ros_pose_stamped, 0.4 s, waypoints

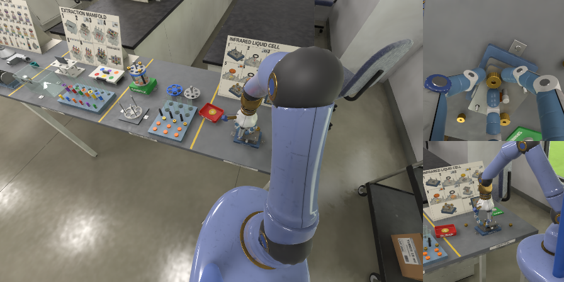R 468 106 64, 0 0 -100, 98 -22 0, 25, tips 0 -20 146, 17 10 147, -18 10 147. Base. Camera 8 164 702, 52 10 -85, 18 -98 0
pose: {position: {x: 0.4684, y: 0.1058, z: 0.0638}, orientation: {x: -0.782, y: -0.624, z: 0.002, w: 0.002}}
gripper: {position: 0.0247}
thumb: {thumb_x: 0.0000, thumb_y: -0.0202, thumb_z: 0.1464}
index: {index_x: 0.0174, index_y: 0.0102, index_z: 0.1466}
middle: {middle_x: -0.0180, middle_y: 0.0099, middle_z: 0.1466}
base: {forward: 0.0000, left: 0.0000, turn_left: 0.000}

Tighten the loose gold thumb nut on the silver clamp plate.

pose: {position: {x: 0.4685, y: 0.1054, z: 0.0642}, orientation: {x: -0.783, y: -0.622, z: 0.001, w: 0.002}}
gripper: {position: 0.0153}
thumb: {thumb_x: 0.0000, thumb_y: -0.0152, thumb_z: 0.1464}
index: {index_x: 0.0133, index_y: 0.0071, index_z: 0.1466}
middle: {middle_x: -0.0133, middle_y: 0.0079, middle_z: 0.1466}
base: {forward: 0.0002, left: 0.0001, turn_left: 0.000}
